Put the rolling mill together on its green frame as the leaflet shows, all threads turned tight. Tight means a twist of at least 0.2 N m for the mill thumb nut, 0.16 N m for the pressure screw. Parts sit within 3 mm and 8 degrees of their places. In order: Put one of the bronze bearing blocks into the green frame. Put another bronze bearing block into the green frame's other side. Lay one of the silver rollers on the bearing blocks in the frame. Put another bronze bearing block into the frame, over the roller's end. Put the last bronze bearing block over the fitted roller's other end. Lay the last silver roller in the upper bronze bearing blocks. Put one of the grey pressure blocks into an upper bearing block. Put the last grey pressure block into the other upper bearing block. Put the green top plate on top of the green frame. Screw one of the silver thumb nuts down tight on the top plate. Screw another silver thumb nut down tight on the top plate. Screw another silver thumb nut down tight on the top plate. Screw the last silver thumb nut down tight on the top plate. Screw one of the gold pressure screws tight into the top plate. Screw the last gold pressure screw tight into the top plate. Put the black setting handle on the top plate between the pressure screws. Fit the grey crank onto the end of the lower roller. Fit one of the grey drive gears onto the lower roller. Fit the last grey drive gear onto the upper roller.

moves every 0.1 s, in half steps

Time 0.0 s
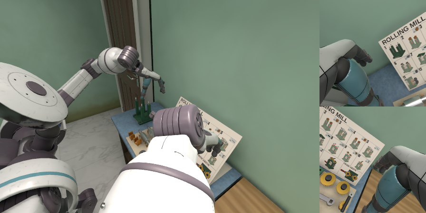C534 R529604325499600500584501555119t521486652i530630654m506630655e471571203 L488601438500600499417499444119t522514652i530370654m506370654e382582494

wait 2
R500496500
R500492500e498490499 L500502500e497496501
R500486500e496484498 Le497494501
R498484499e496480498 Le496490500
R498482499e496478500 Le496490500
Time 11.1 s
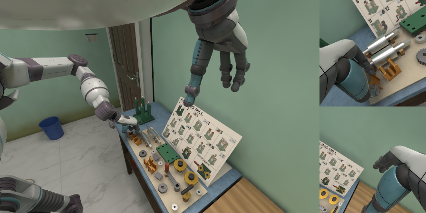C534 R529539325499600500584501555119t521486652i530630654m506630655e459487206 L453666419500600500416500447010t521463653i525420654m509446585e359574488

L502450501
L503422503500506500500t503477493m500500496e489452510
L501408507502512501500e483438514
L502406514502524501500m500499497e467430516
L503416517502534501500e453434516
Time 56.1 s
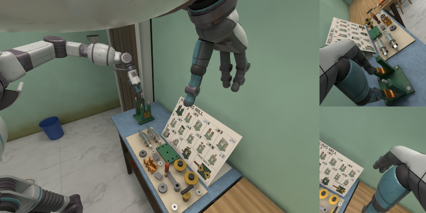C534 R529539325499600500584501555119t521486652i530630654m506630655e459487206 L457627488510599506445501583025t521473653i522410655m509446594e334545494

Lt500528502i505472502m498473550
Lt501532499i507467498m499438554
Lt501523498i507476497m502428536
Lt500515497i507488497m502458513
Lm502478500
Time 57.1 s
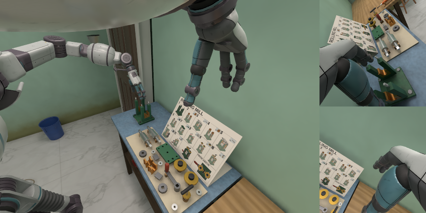C534 R529539325499600499584501555119t521486652i530630654m506630655e459487206 L458626485509599505439501579119t522512652i533373655m509373655e334545494

L530492437498464499500t500490501i500509500m500511500e501476498
L531498435498460499500t500489500i500510500m500511500
L530502437498460499500t500490500i500510500m500511500
L530512439496460500500t500491500i500510500m500511500
L531512441496460498500t500491500i500510500m500511500e528464497
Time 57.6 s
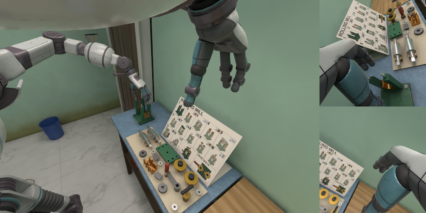C534 R529539325499600499584501555119t521486652i530630654m506630655e459487206 L466626469506600506417502555086t522496654i533389655m509390655e336539493

L530512443498460499500t500490500i500510500m500511500
L528510442498460499500t500491500i500510500m500511500e540466494
L529510441497460501500t500491500i500511500m500510500e534498498
L529512441498460499500t500491500i500505500m500505500e530530500
L530514443498460499500t500492500i500505500m500504500e537540501
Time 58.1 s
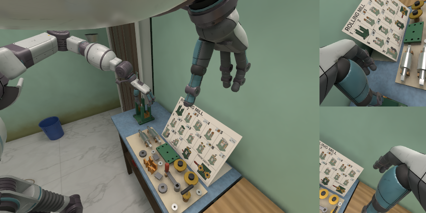C534 R529539325499600500584501555119t521486652i530630654m506630655e459487206 L473629455503600505403501523056t522482654i533405655m509406655e345535493

L532512444498460499500t500498499i500504499m500503499e545534498
L532512442498460499500t500501500i500502500m500501500e553528495
L531512441498458499500t500499500i500501500e559526491
L531514441498458499500t500494500i500502500m500502500e566528490
L529522441498458499500t500499500i500501500m499500500e572532486
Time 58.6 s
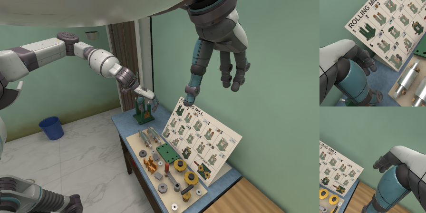C534 R529539325500600499584501555119t521486652i530630654m506630655e459487206 L480632441501600503401501488049t522477654i533408655m509408655e359542491

L529532445497458501500t499499500m500499500e578536482
L530538448497458501500m500499500e580538477
L524548452497462501500e579544474
L521552457500464500500e573544474
L517546468500470500500
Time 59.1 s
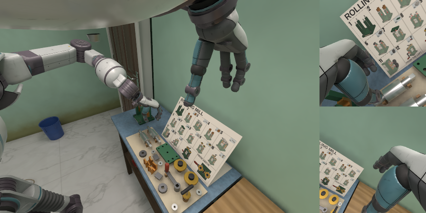C534 R529539325499600499584501555119t521486652i530630654m506630655e459487206 L487642428500600500411500455048t521477654i533408655m509408654e377552486

L511538476500478500500
L506522487500488500500
hold
hold
hold
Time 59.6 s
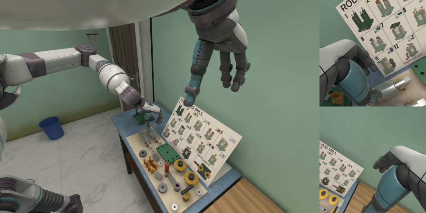C534 R529539325500600500584501555119t521486652i530630654m506630655e459487206 L488647425500600500416500446048t521477654i533408655m509408654e383557483

hold
L500520500
L497542501
L496566500e505534494
L496572500e507536494
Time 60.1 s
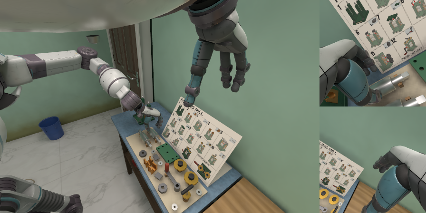C534 R529539325499600500584501555119t521486652i530630654m506630655e459487206 L488656425499600500416499446048t521477654i533408655m509408654e384561483

L497570501e506536492
L496564500e503538493
L500542500e502524495
L498534499
L498518499
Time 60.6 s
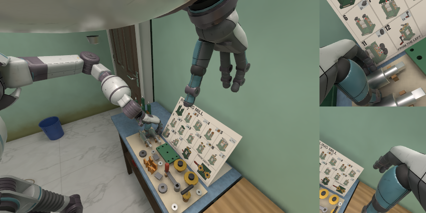C534 R529539325499600500584501555119t521486652i530630654m506630655e459487206 L488668425499600500416499446047t521475653i533408655m509408654e385568481

L500506500t500501500
hold
Lt501502500
Lt501503500
Lt500497500i500504500m500503500
Lt500496500i500506500m500505500
Lt500496500m500505500
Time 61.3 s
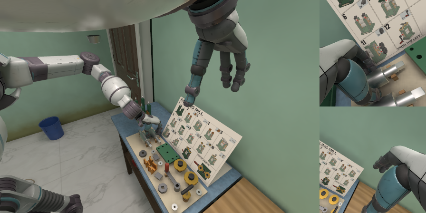C534 R529539325499600500584501555119t521486652i530630654m506630655e459487206 L488669425499600500416499446040t521472653i533412655m509411654e385569481

Lt500496500i500506500m500505500
Lt500501500i500501500m500501500
Lt501491498i500506498m500504498
Lt502480495i499510497m500508497
Lt503471492i498514496m500512496
hold
Li498515496m499513496
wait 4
L500488500
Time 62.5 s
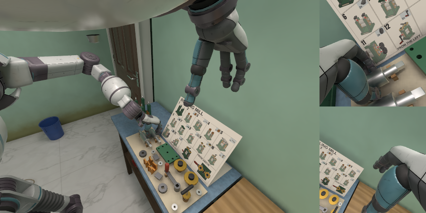C534 R529539325499600500584501555119t521486652i530630654m506630655e459487206 L488669425499600500416499446036t521470653i533414654m509414654e385569481

L500466500
L499436502e491462509
L496410505e485444513
L481394513e469438521
L463396525e448440529
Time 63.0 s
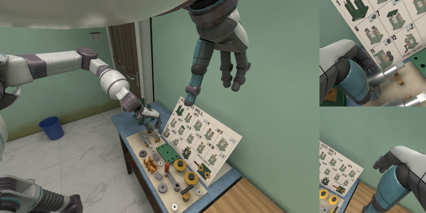C534 R529539325499600500584501555119t521486652i530630654m506630655e458487206 L486654426500600500416500446036t522470653i533414654m509414654e382560483

L450400539e429442532
L445406545e421442530
L447406551e416444526
L448412558e411450524
L457422571e409456518
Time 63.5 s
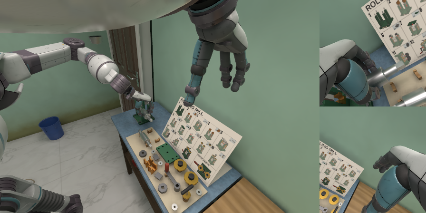C534 R529539326499600500584501555119t521486652i530630654m506630655e459487206 L474632437500600500416500446036t522470653i533414654m509414654e362547491

L467438588e413466514
L478460602e421478511
L488478611e431488508
L495488614e443494505
L498490613e451496502
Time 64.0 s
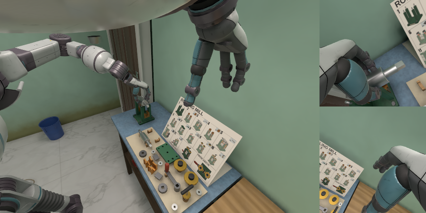C534 R529539326499600500584501555119t521486652i530630654m506630655e459487206 L469624462500600499416499446036t522470653i533414654m509414654e343542493

L493500598e460502502
L486514575e467508501
L484530545e478514501
L491534520e491514500
L498524504e503510499
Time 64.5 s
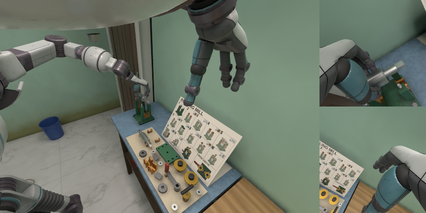C534 R529539326500600500584501555119t521486652i530630654m506630655e459487206 L466629479500600499416499446036t522470653i533414654m509414654e336545494

L500512496t501472492i499514497m500512496e504506500
Le500500500
hold
hold
hold
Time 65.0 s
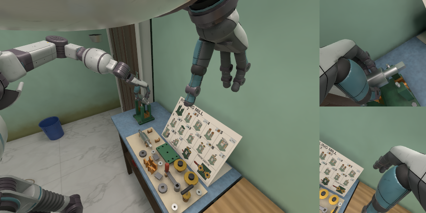C534 R529539325499600500584501555119t521486652i530630654m506630655e459487206 L466631479500600499416500446036t521470653i534415655m509414654e336546494

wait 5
Lt503473492
L499492497
hold
hold
hold
L496504500497500501500
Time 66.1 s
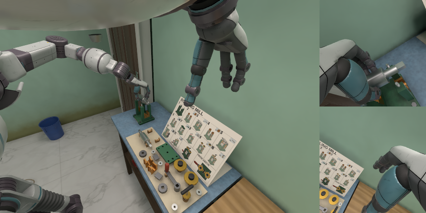C534 R529539325499600499584501555119t521486652i530630654m506630655e459487206 L466631479500600499416500446036t521470653i534415655m509414654e336546494

L494516499496500500500
L494532499
L496540498e504516500
L498548499e511516500
L501546498e513518499
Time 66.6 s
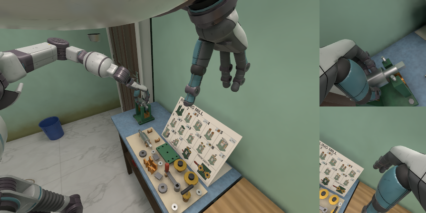C534 R529539326500600499584501555119t521486652i530630654m506630655e459487206 L465641479500600497416498446036t521470653i534415655m509414654e337549494

L501538498e512518499
L498526499e507512499
L496512498e503506499
Lt504473492m499513495e500502500
hold
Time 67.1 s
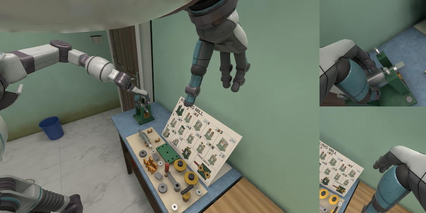C534 R529539326499600499584501555119t521486652i530630654m506630655e459487206 L465648479500600497416498446036t521470653i534415655m509414654e339552494

hold
hold
L500496500
L500500500
L500504500
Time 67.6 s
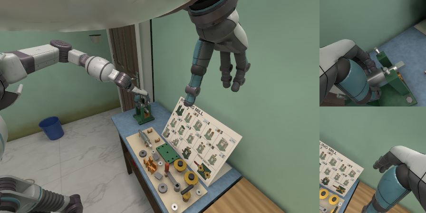C534 R529539325499600499584501555119t521486652i530630654m506630655e459487206 L465649479500600497416498446036t522470653i534414655m509414654e339552494

L501504498
L500502500
L498504499
L498504499
L499506497
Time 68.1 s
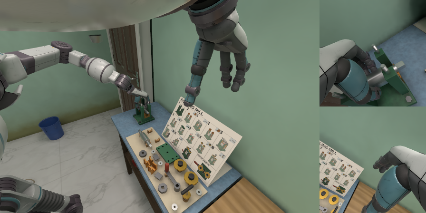C534 R529539325499600499584501555119t521486652i530630654m506630655e459487206 L465652479500600497416498446036t522470653i534414655m509414654e339554494

L501504498
L501504498
L500504500
L498504499
L499504497
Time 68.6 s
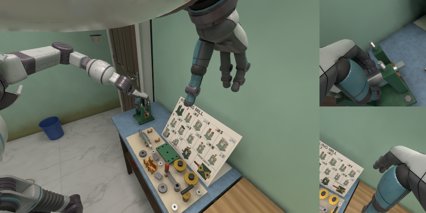C534 R529539325499600499584501555119t521486652i530630654m506630655e459487206 L465655479500600497416498446036t522470653i534414655m509414654e340555494

L499504497
L499504497
L498506499
L501504498e507500499
L500504500e507500499
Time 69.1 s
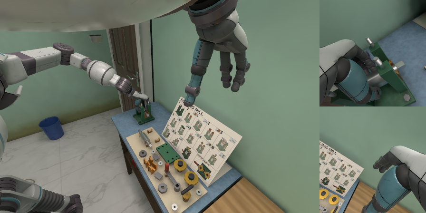C534 R529539326499600499584501555119t521486652i530630654m506630655e459487206 L466658479499600498416498446036t522470653i534414655m509414654e341557493

L500504500e504500500
L498506499e503504499
L499502497e503502499
hold
L498496499
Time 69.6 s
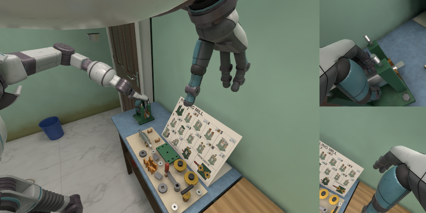C534 R529539325499600499584501555119t521486652i530630654m506630655e459487206 L466659479500600498416498446035t522470653i534414655m509414654e342557493

hold
hold
L500494500
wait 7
L500500500t502481495i499510497m499509497
Lt500494499i500503499m500503499
Lt500501500i500499500m500499500
hold
